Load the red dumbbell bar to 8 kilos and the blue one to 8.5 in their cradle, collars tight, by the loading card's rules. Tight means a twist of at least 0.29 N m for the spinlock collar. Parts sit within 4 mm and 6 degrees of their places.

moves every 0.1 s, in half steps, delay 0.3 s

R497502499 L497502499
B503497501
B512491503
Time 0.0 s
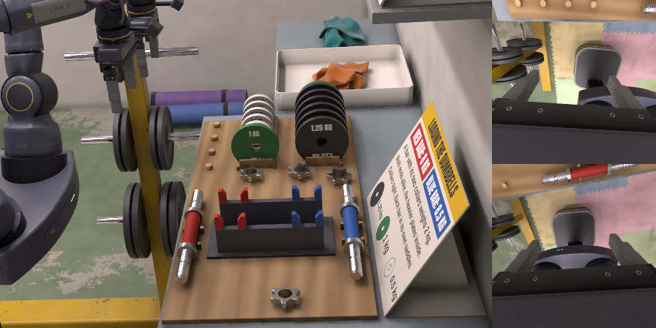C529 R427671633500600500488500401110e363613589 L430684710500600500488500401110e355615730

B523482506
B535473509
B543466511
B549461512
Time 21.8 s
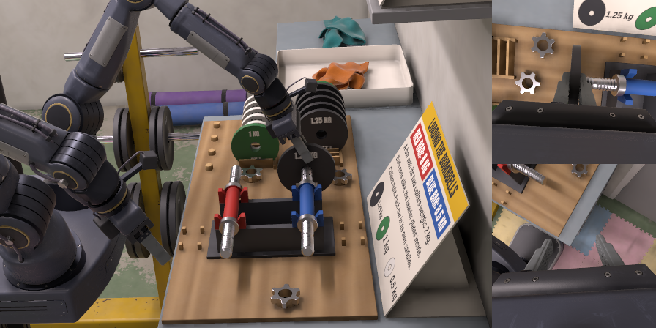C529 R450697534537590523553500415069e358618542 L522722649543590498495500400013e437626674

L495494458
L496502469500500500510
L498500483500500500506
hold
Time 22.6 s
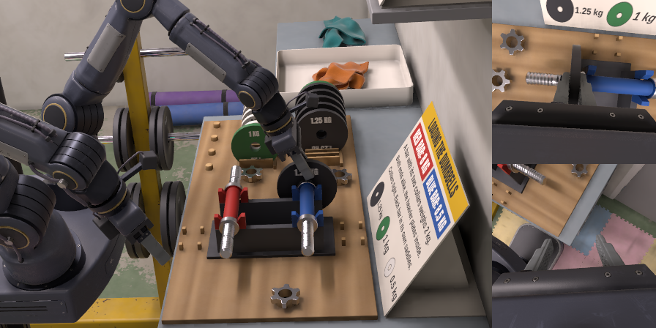C529 R450697534537590523553500415069e358618542 L522722632543590498495500400014e439627663

hold
hold
hold
hold
hold
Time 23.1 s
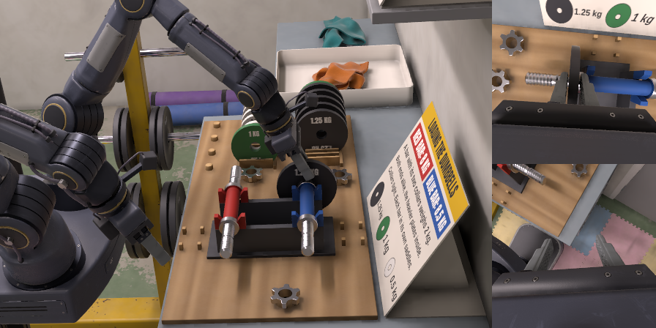C529 R450697534537590523553500415069e358618542 L522722631544590498495500400019e438626663

L497502504
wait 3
L498478501
L498450501
L498420501
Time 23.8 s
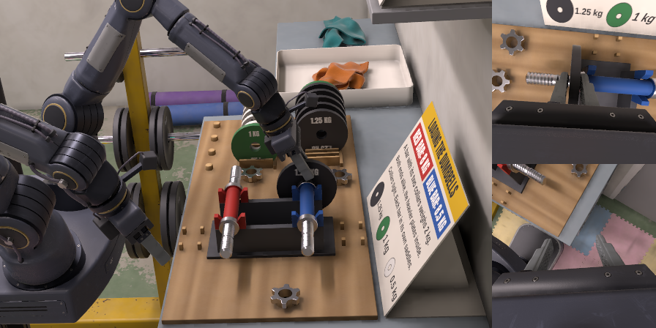C529 R450697534537590523553500415069e358618542 L521722632544590498495500400019e438626663

L498412510500500500510
L502432546
L506462586
L511494622
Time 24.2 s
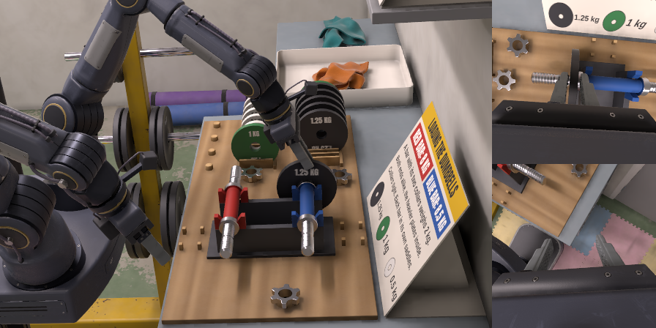C529 R450697534537590524553500415069e358618542 L522713632544590498495500400019e435624666

L511514631
L511524637
L512524634
L512524639
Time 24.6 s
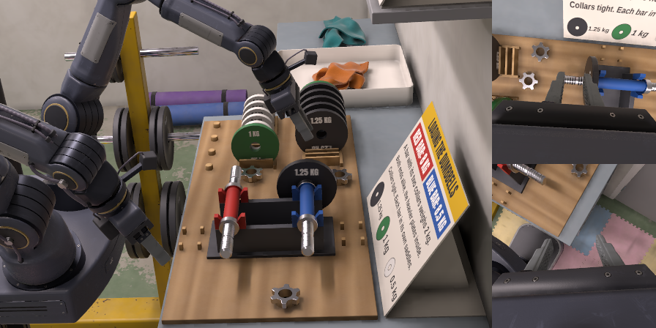C529 R450697534537590524553501415069e358618542 L523703646544590498495500400029e430622675

L513522636
L511520631
L510520615
L506518586
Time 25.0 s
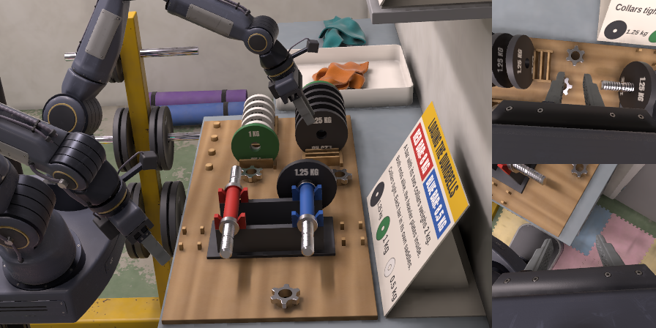C529 R450697534537590524553501415069e358618542 L526708674544590498495500400029e430624687

L504516558
L501510529
hold
hold
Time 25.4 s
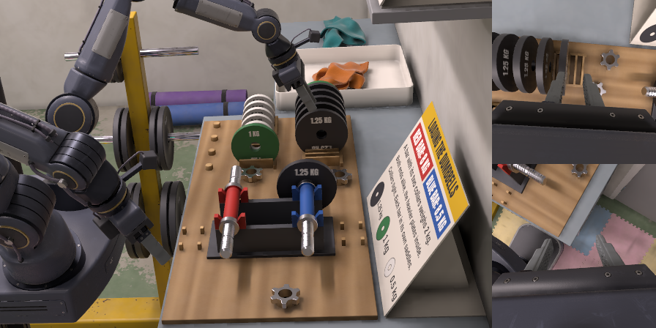C529 R450697534537590523553500415069e358618542 L528712698543590498495500400029e431628696

hold
hold
hold
L499500498
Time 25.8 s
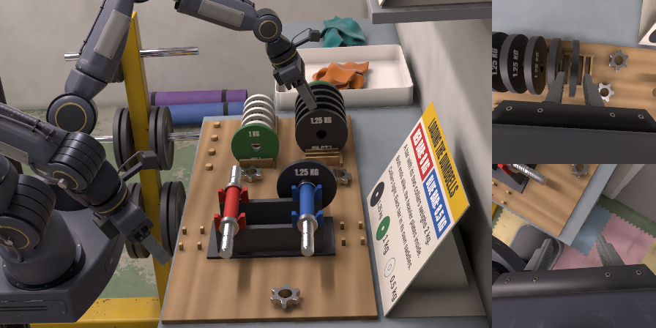C529 R450697534537590523553500415069e358618542 L528713701544590498495500400029e432629698

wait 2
L497500499
hold
L497502499
L504516500
L513532498
L521548498e530524507
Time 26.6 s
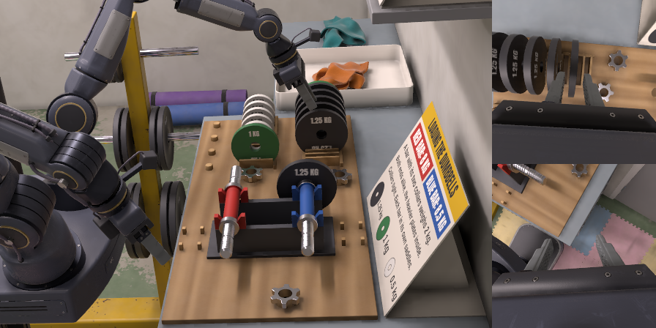C529 R450697534537590523553500415069e358618542 L529713701544590498495500400029e432629698

L524552499
L520546499
L515534499
L506518499
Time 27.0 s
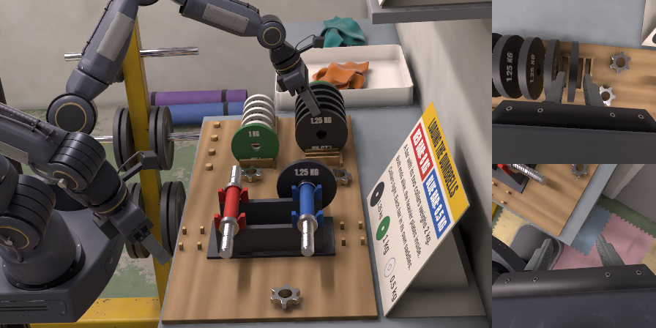C529 R450697534537590523553500415069e358618542 L531718701544590498495500400029e436632698

L502508499
hold
L498500501500500500478
L498500501
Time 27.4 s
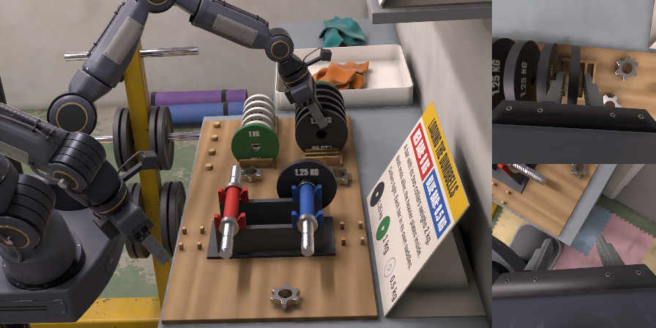C529 R450697534537590523553500415069e358618542 L535726701543590498495500400029e441636699

hold
hold
hold
hold
hold
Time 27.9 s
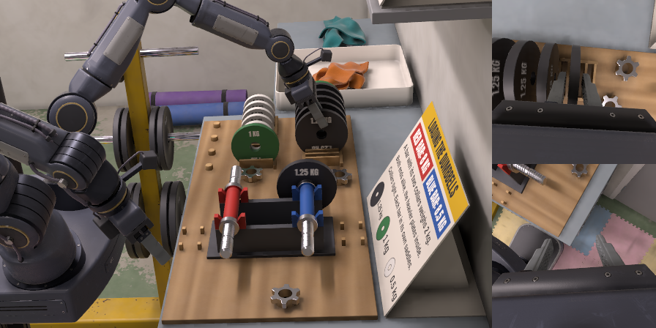C529 R450697534537590523553500415069e358618542 L535726701543590498495500400018e441636699

hold
L496488497
L497474499
L499446498
L500420496
L497410481
L491406460
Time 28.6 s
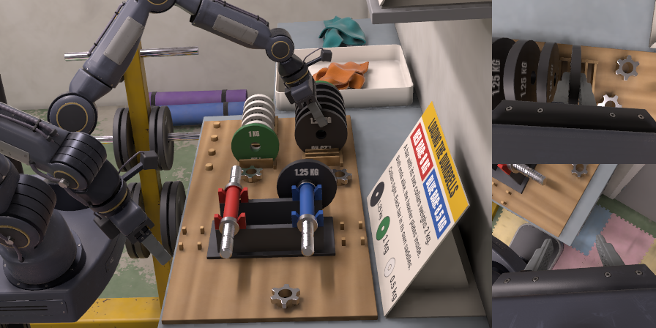C529 R450697534537590523553500415069e358618542 L535725701543590498495500400013e440636699

L488422430
L486440402
L483458388
L484456385
